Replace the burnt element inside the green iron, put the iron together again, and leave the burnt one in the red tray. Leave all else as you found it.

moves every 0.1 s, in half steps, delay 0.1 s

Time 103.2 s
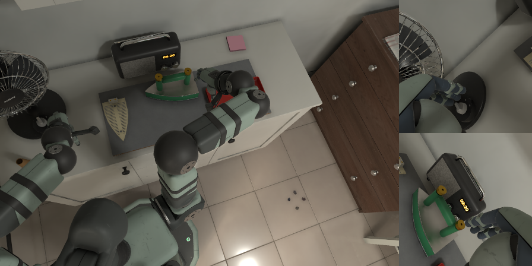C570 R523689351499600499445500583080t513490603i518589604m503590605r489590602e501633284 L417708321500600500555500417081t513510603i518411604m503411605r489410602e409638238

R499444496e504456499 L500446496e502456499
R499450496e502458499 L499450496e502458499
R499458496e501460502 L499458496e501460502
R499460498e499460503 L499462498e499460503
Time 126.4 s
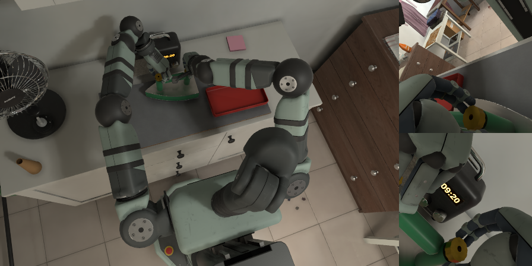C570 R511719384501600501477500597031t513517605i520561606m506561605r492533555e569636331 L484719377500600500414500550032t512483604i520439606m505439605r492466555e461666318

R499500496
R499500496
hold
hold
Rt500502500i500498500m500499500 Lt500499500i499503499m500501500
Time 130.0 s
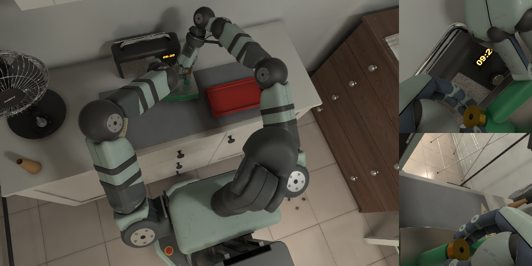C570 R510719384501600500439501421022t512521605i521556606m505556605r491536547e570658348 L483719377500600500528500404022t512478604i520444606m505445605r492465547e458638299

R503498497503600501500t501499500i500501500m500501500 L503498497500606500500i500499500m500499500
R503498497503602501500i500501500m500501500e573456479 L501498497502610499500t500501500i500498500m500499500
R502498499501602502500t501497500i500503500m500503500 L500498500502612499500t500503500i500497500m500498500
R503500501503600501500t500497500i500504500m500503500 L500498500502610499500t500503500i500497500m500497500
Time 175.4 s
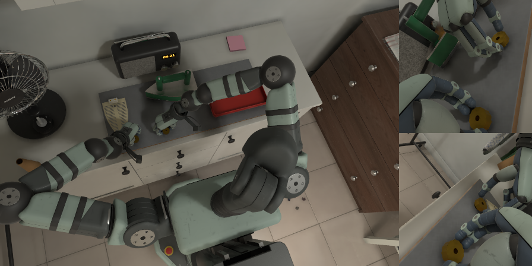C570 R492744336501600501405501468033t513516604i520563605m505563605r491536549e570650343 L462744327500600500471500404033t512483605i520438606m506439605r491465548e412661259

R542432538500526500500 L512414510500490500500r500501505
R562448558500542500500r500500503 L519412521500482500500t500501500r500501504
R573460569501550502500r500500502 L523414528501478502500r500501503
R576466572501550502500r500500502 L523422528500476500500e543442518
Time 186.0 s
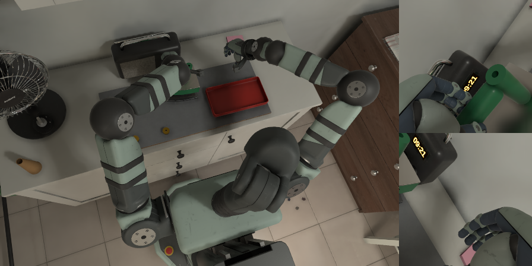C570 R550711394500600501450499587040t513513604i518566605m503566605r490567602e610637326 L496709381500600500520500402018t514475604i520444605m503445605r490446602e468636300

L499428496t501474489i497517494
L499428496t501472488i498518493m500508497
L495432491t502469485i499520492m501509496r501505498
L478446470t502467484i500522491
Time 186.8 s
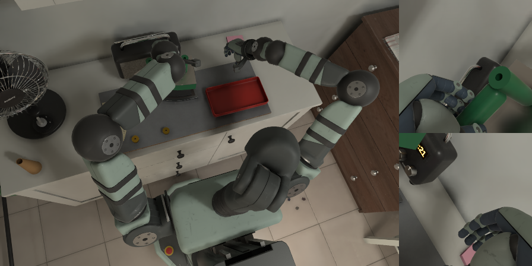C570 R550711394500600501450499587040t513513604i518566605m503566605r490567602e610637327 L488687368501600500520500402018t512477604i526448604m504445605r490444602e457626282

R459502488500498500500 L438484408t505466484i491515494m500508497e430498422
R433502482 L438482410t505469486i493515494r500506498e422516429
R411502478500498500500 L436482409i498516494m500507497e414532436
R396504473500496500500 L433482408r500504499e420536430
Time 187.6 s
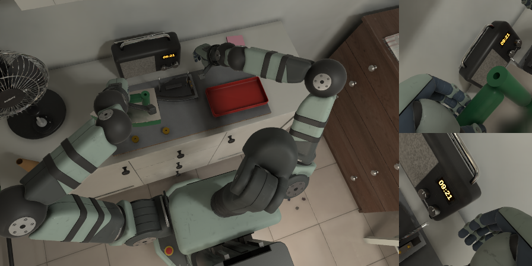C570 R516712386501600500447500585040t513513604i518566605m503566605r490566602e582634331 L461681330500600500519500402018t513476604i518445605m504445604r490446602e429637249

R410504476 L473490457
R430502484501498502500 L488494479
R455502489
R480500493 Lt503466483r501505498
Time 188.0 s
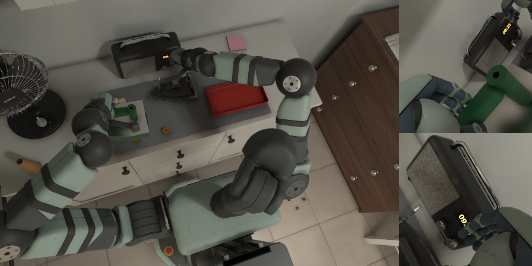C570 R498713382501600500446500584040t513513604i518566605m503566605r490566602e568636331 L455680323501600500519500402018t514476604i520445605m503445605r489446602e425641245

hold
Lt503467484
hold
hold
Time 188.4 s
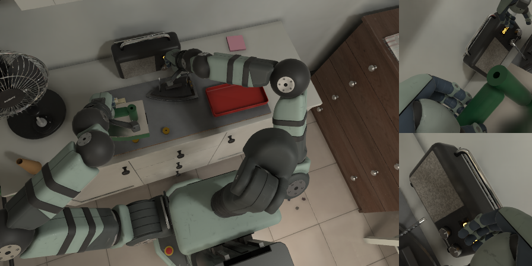C570 R497713381501600500446500584040t513513604i518566605m503566605r490566602e568636331 L455679323500600500519500402018t513476604i520445605m503446605r490446602e425641245

Lt503468485i496520492m501508497r500504499
L506496498
R506498500 L508496499
R506498500 L506498500500502500500
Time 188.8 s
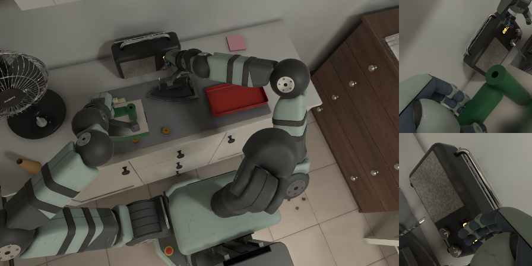C570 R497713381501600500446500584040t513513604i518566605m503566605r490566602e568636331 L455679323500600500519500402018t514476604i515445605m504446605r489448602e425640245

L504498499t503467484
hold
hold
Lt504467485
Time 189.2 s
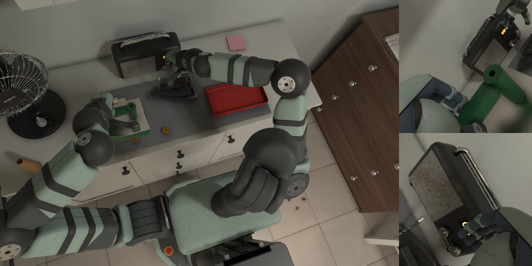C570 R497713381501600500446500584040t513513604i518566605m503566605r490566602e568636331 L456680323500600500518500402018t514476604i515445605m504446605r489448602e425641245

hold
hold
Lt502468485
Lt501468484
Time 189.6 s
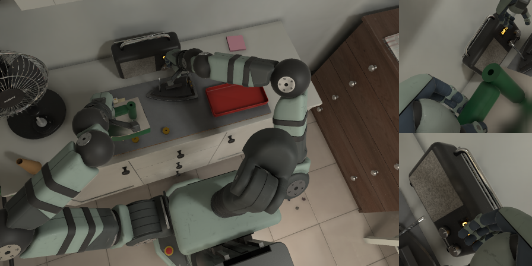C570 R497713381501600500446500584040t513513604i518566605m503566605r490566602e568636331 L456680323500600500518500402018t515475604i515444605m504446605r489448601e425641245

Lt500468484
hold
hold
hold
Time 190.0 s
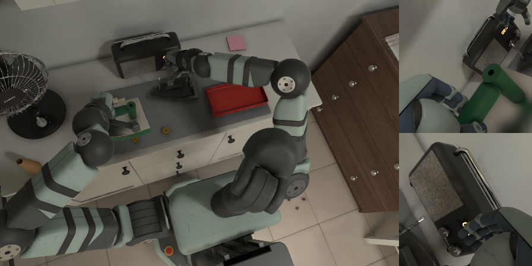C570 R497713381501600500446500584040t513513604i518566605m503566605r490566602e568636331 L456680323500600500518500402018t514475604i515444605m504446605r489448601e425641245

R505520496t500503500i500496500m500497500r500497500e500512513
R506540493t500506500m500499500r500496500e499518520
R507550495t501521496i500488498m500494499e495520521
R507548497t499501500i500499500m500498500e490520519
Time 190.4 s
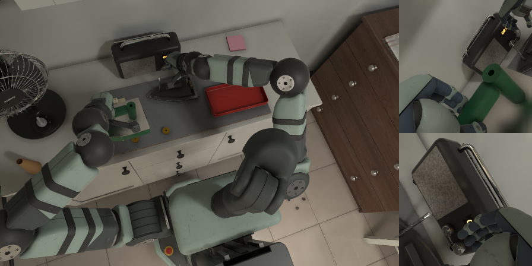C570 R498719381500600500446500584034t513517604i518562605m503564605r490564602e568639334 L456679323500600500518500402018t514475604i515444605m504446605r489448601e425640245

R505546496e489522517
R503546497e487524518
R502546499e487526518
R502546499e487526518
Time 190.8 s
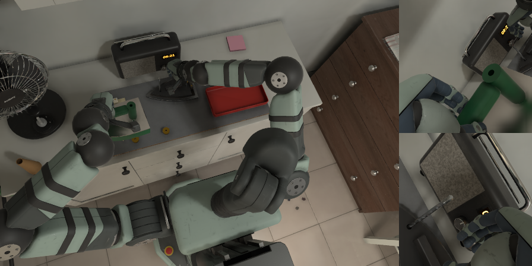C570 R498729380501600500446500584032t512517604i518562605m503562605r490563602e566643337 L456680323500600500518500402018t514475604i515444605m504446605r489448601e425641245

R504546499e487526518
R504544499e487526518
R504540499e489526515
R504534499e490524512
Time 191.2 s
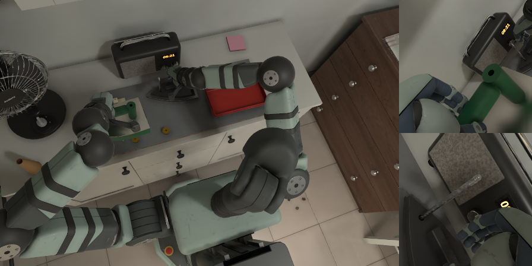C570 R498739380500600500446500584033t512517604i518562605m503562605r490563602e563648341 L456680323500600500518500402018t514475604i515444605m504446605r489448601e425641245

R502520499
R502506499
hold
hold
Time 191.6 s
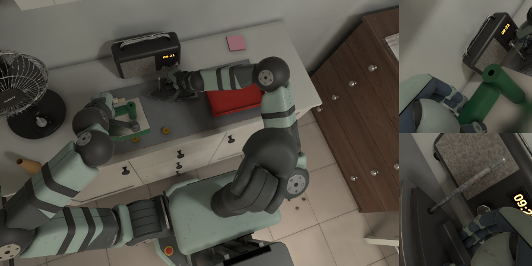C570 R498743380500600500446500584033t512517604i518562605m503562605r490563602e563650341 L456680323500600500519500402018t514475604i515444605m504446605r489448601e425641245

Rt501503500i500496500m500497500r500497500
Rt501505500i500495500m500495500r500495500
Ri500494500r500495500
Rt500504500i500494500m500495500r500495500
Rt500504500i500494500m500495500r500495500
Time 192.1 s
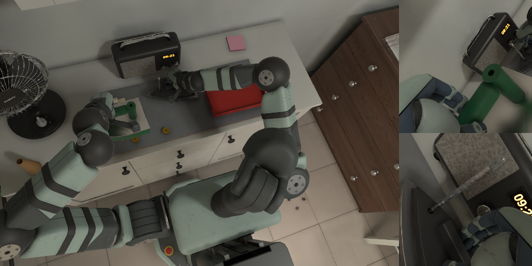C570 R498743381500600500446500584023t513521604i518556606m503558605r490558602e563650341 L456680323500600500518500402018t514475604i515444605m504446605r489448601e425641245

Rt500504500i500494500m500495500r500495500
Rt500504500i500494500m500495500r500495500
Rt500504500i500499499m500495500r500495500
Rt500505500i500500499m500495500r500495500
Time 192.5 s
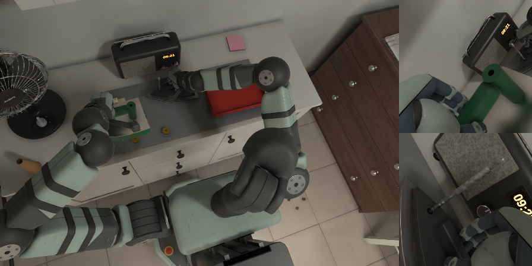C570 R498743381500600500446500584014t513525605i518552606m503552605r490552602e563650341 L456680323500600500519500402018t514475604i515444605m504446605r489448601e425641245

Rt499500500m500495500r500495500
Rt500499500m500497500r500495500
Rt502518493i499488496m500495497r500497500
Rt504535482i499479491m501491494
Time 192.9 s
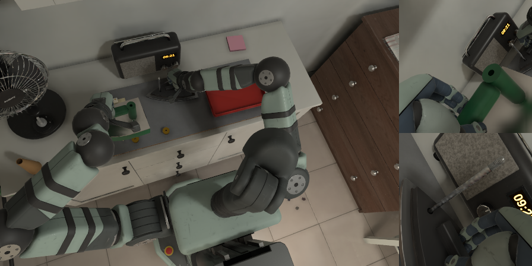C570 R498743381500600500446500584012t513526605i518553605m503548606r490546602e563650341 L456680323500600500518500402018t514475604i515444605m504446605r489448601e425641245

Rt504534482m501490494
Ri499480491
Rt504534481i499478490m500489495r501494497
R499488498t504537477i497476488m500488494
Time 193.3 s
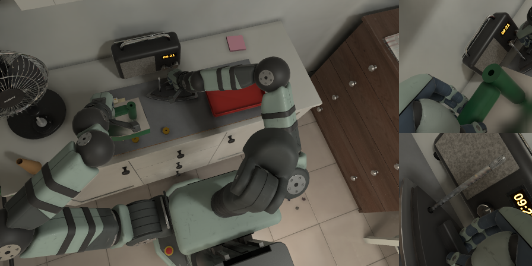C570 R499743381500600500446500584008t516529604i523551605m504548604r490545602e563650341 L456680323500600500518500402018t514475604i515444605m504446605r489448601e425641245

R499470496t503541471i493474486m501488493r501494497
R499448498t504542471i497473486m501487493
R501432497t503542470i498471484m501485492r500496498
R503422497t503542471
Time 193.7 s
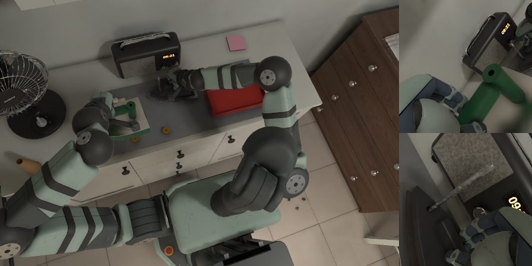C570 R498737380501600500445500584006t516530604i518552605m502547605r490544601e564645339 L456680323500600500519499402018t514475604i515444605m504446605r489448601e425641245

R504422499
R502428499
R502432499
R502432499
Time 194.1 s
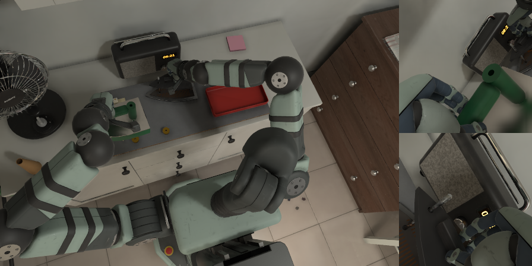C570 R498723380501600500445500584006t516530604i518552605m500546604r490543601e568639334 L456680323500600500519500402018t514475604i515444605m504446605r489448601e425641245

R501430497t502542471
R506436487
R515448471
R527468447e529478481
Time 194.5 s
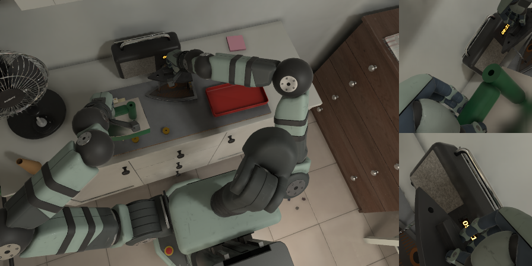C570 R499711379501600500445500584006t516530604i518552605m500546604r490543601e571633328 L456680323500600500519499402018t514475604i515444605m504446605r489448601e425641245

R538484424
R546496408t501542471i498470484m504486492
R549502403502502499500
R545520415
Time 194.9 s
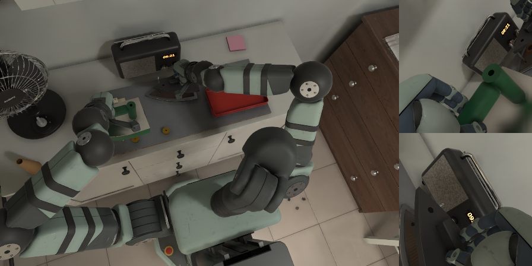C570 R506709363500600501446500584006t516530604i518552605m501547605r490543601e579627322 L456680323500600500518499402018t514475604i515444605m504446605r489448601e425641245

R541550440
R536576469
R529592493497500499500
R523594504t500542471i498470483
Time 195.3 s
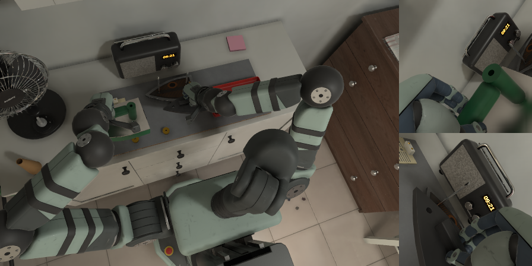C570 R514722352501600501446499584006t516530604i518551606m502547605r489544601e578629325 L456680323500600500518500402018t514475604i515444605m504446605r489448602e425641245

R519592504e465552556
R511574500
R506552498
R503532497
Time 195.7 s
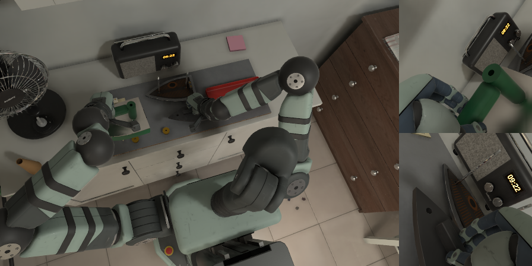C570 R517741353501600500446500584007t515530604i518551606m502547605r489544601e571639335 L456680323500600500519500402018t514475604i515444605m504446605r489448602e425641245

R503524497
R502514499
hold
hold
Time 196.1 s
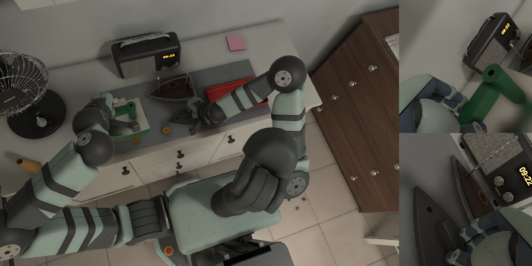C570 R517746353501600501446500584007t515530604i518551605m502547605r489544601e569642337 L456680323500600500518500402018t514475604i515444605m504446605r489448602e425641245

Rt499542471m502485492r501495498
hold
R502494499
hold
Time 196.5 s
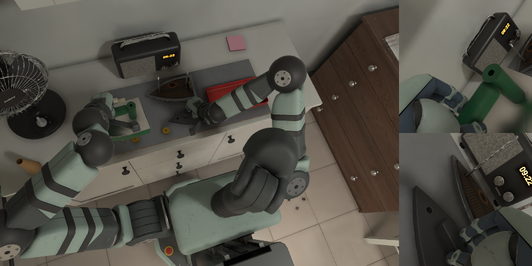C570 R517746353501600501446500584007t514530604i518551605m502547605r489544602e569642337 L456680323500600500518500402018t514475604i515444605m504446605r489448602e425641245

hold
hold
R501492497
hold
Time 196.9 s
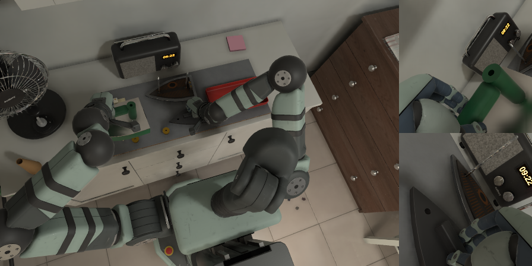C570 R517746353501600500446500584007t513529604i518550605m502547605r489545602e569641337 L456680323500600500519500402018t514475604i515444605m504446605r489448602e425641245

hold
hold
hold
R503502497t498525489i499484493m502492496r501496499
R503504497t501500500i500499500m500499500r500499500
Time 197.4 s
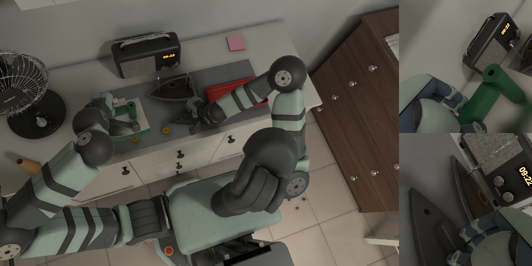C570 R517746353501600500446500584007t513529604i518550605m502547605r489545602e569642337 L456680323500600500518500402018t514475604i515444605m504446605r489448602e425641245

Rt500499500i500501500m500501500r500501500
hold
Ri500501500m500501500r500502500
Rt499500500i500501500m500501500
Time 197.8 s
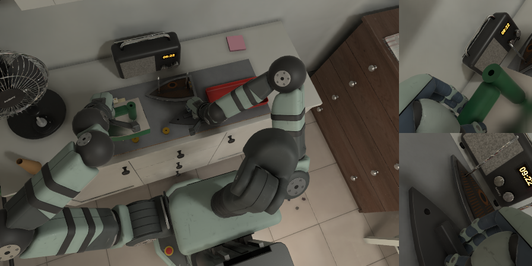C570 R517746353501600500446500584012t513526605i517552606m502549606r489547602e569642337 L456680323500600500518500402018t514475604i515444605m504446605r489448602e425641245

Rt500496499i500505499m499505499r500505500
R504498499t500493499i500509499m500510499r500511500
R502482499t500490500i500514500m501512500r500512500
R501462497t500490500i500512500m502511500r500510500
R499440496i500506500r500509500
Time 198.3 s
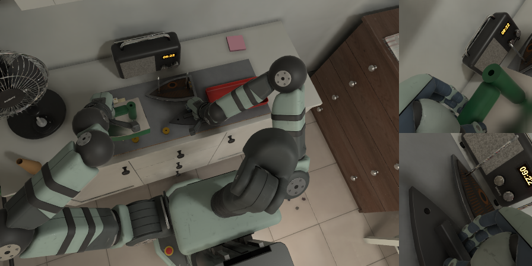C570 R517744353501600500446500584030t513519604i517563605m502560605r489558603e571639335 L456680323500600500518499402018t514475604i515444605m504446605r489448602e425641245

R496424495i500501500
R487410494i500498500
R481406494
R478404498
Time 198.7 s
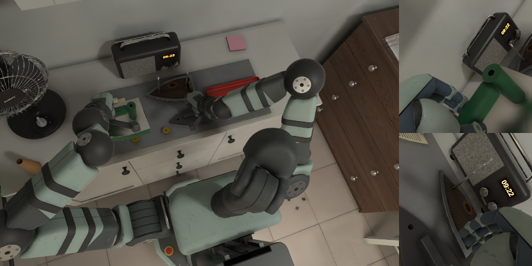C570 R515728352501600501446500584039t513514604i517566605m503564605r489565603e577630325 L456680323500600500518500402018t514475604i515444605m504446605r489448602e425641245

R481412507500502500500
R494440541498510505500e525498497
R509472576495520510500
R519498595496524512500
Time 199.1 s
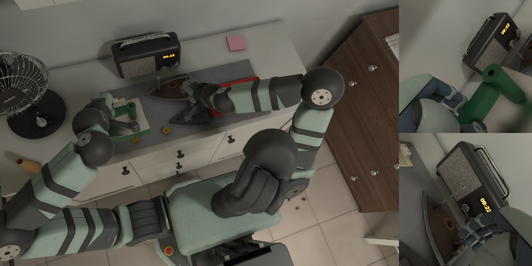C570 R512712358499600500450500587039t513514604i517565605m503564605r489565603e582628323 L456679322501600500519500402018t514475604i515444605m504446605r489448602e425641245

R522506597496522512500
R521506590495522510500
R520506580497520510500
R514504561498514507500
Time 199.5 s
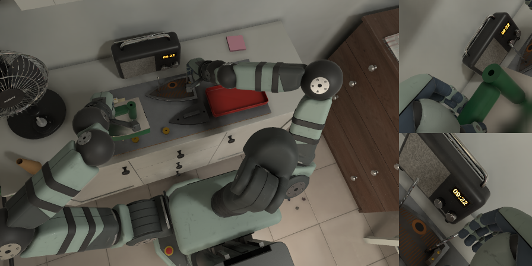C570 R515713378491599496466500594039t513514604i517565605m503564605r489565603e585634330 L456680323500600500518500402018t514475604i515444605m504446605r489448602e425641245

R512502543500510504500
R507500519
R504500505
R501498497
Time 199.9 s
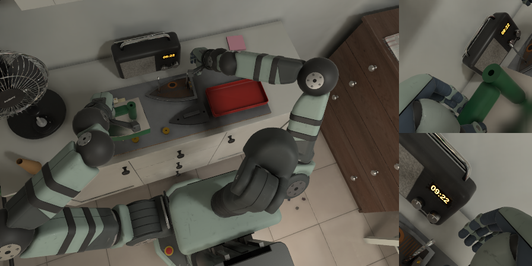C570 R517714386488599496471500596039t513514604i517565605m503564605r489565603e585635332 L456680323500600500519500402018t514475604i515444605m504446605r489448602e425641245

R501498497
hold
hold
R501500497
hold
hold
R501498497
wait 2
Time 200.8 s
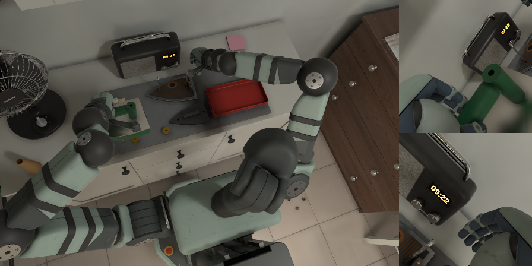C570 R517714386488599497471500596039t513513604i517565605m503564605r489565603e584635332 L456680323500600500518500402018t514475604i515444605m504446605r489448602e425641245

Rt499500501i500501501
Rt499495502i499507502m500492497r500495498
Rt499486501i497515501m501479483r501483489
Rt500480499i496520498m501473467r502470471
Rt501481498i497516497m501483467r502476463
Rm500493478r501487466
